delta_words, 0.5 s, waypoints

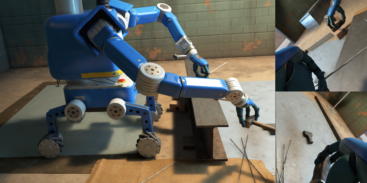R 423 582 1163, 11 99 5, 77 -12 63, 47, tips 9 20 123, 26 71 125, -3 93 126. L 315 498 1534, 11 99 -10, -70 15 70, 0, tips 18 -39 105, 19 -52 107, 6 -45 63. Base. Camera 784, -3 33 94, 100 8 0

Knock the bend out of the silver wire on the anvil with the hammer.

R up 2 tipaway 0 close 15t509535488i494480494m507473495 L away 9 cw 22 tipleft 1t501497498i501504497m500500500 B500500500
